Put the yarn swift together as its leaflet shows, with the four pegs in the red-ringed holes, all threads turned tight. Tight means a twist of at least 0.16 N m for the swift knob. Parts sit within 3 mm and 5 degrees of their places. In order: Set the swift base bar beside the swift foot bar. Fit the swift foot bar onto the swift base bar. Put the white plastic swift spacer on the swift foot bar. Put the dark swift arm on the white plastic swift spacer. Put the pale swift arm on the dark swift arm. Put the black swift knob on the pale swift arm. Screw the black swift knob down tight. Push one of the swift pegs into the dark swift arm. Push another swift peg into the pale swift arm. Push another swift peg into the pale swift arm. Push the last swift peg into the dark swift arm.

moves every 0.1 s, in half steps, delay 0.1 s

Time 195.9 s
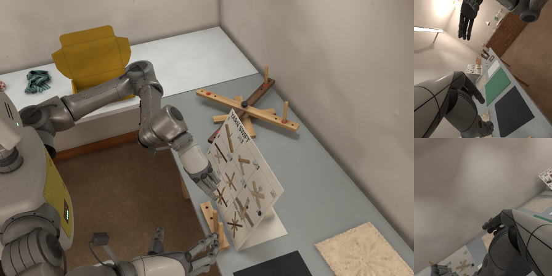C544 R478671349527542587596500471104t509490633i525612635m507613635r489613631e431726275 L490710408540591489464527589024t514478634i516421636m507453580r489457571e431683518

L502586532501500498500
L502600536505500499500
L500604535512498500500
L499602532517496499500
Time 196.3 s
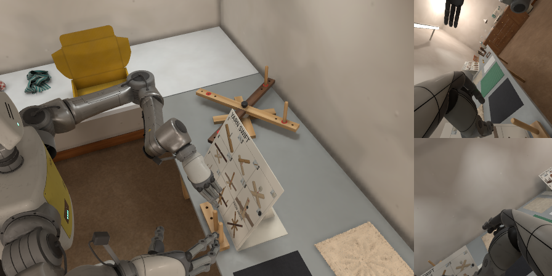C544 R479670350527543586596500471104t509490633i525612635m507613635r489613631e431726275 L491730415540591493464523590024t514478634i516421636m507453580r489457571e428697522

L499596529521496496500
L500574523518496497500
L500546516513498498500
L499520509
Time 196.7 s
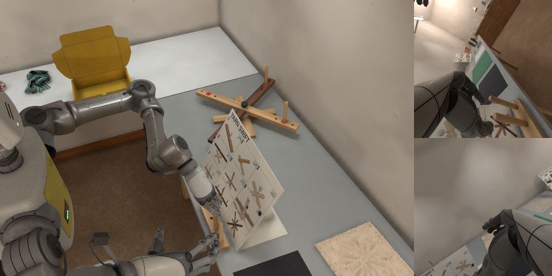C544 R479671349527543587596500471104t509490633i525612635m507613635r489613631e431726275 L492746420542591504462514591024t514478634i516421636m507453580r489457571e427705522

hold
hold
L497498501
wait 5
L497516501500498500500t501496500i500504500
